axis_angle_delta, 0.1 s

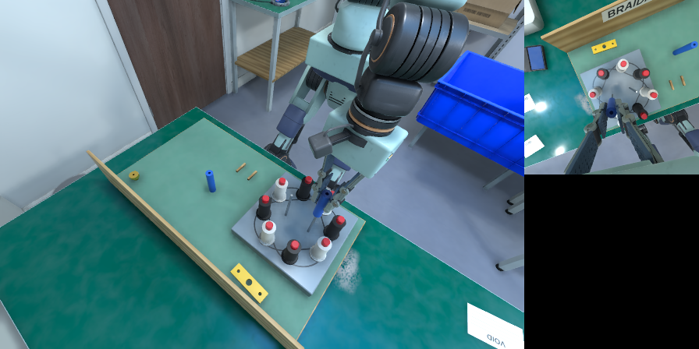R 483 195 200, 9 -1 -100, -12 -99 0, 18. Base. Camera 760 233 589, -49 -34 -80, -63 77 6

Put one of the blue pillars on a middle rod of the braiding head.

position: 0.0 0.0 -2.7; rotation: 0.34 -0.94 0.09 0.1; gripper: 0.0
base: 0.0 0.0 0.0
